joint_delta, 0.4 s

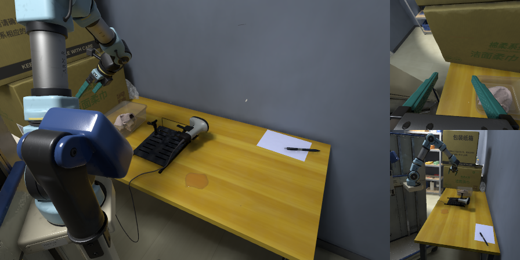R joints 15 22 -7 114 61 60 70, 670 -133 278, 31 66 -69, 79 -58 -20, 80. Torso joints 644. Camera -304 -325 695, 79 -21 -57, -27 -96 -3

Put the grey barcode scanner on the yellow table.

R523451472598562402505500
